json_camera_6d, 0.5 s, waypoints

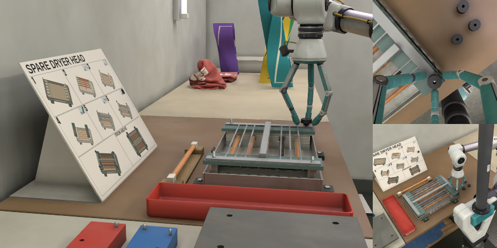R 304 -11 1259, 1 98 20, 99 -4 15, 34, tips 0 -24 200, 20 12 199, -20 12 199. Camera 325, 0 -98 -21
{"arm": {"position": [0.304, -0.011, 1.259], "rotation": [-0.155, -0.201, 0.967, 0.988, -0.038, 0.150], "gripper": 0.034, "thumb": [0.000, -0.024, 0.200], "index": [0.020, 0.012, 0.199], "middle": [-0.020, 0.012, 0.199]}}

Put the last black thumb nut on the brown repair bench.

{"arm": {"position": [0.304, -0.011, 1.258], "rotation": [0.889, -0.094, 0.449, 0.458, 0.183, -0.870], "gripper": 0.034, "thumb": [0.000, -0.024, 0.200], "index": [0.020, 0.011, 0.199], "middle": [-0.019, 0.012, 0.199]}}
